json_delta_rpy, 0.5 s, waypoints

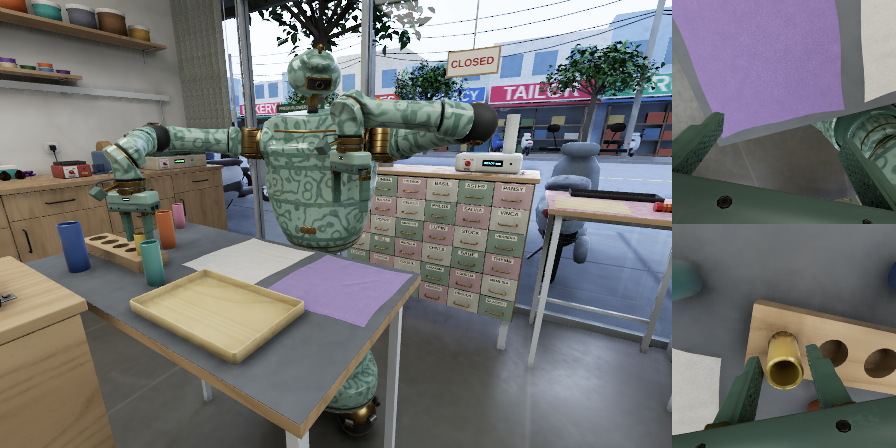R 520 -320 85, -1 -2 -100, 24 -97 2, 42. L 374 215 183, 0 -1 -100, -64 -77 1, 110. Base. Camera 1085 437 346, -90 -33 -28, -34 94 -1

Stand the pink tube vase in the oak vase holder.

{"right": {"position": {"x": -59.1, "y": -42.5, "z": 60.0}, "rotation": {"roll": 0.5, "pitch": -0.5, "yaw": 0.1}, "grip": 0.41}, "left": {"position": {"x": 0.6, "y": -0.4, "z": 0.5}}, "base": {"forward": 0.1, "left": -0.1, "turn_left": 0.0}}
